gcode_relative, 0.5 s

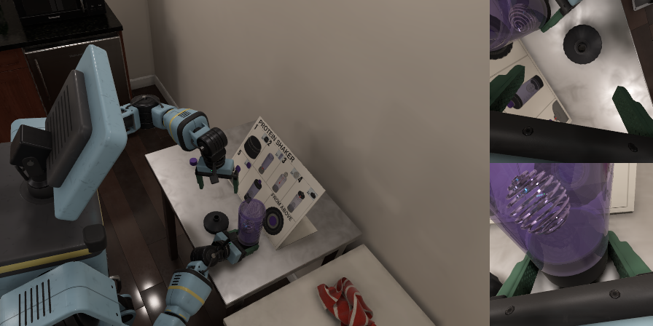R 541 15 16, 88 29 -39, 32 -95 2, 79. L 464 130 210, 11 -5 -99, -83 54 -12, 110. Base. Camera 160 -641 1191, 32 62 -72, 92 -37 8

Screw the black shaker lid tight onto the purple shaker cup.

T1 G91 G1 X0.0 Y0.0 Z0.0 A0.0 B0.0 C0.0 S68.9
T2 G91 G1 X-6.1 Y3.3 Z-116.7 A2.0 B6.0 C39.2 S109.6
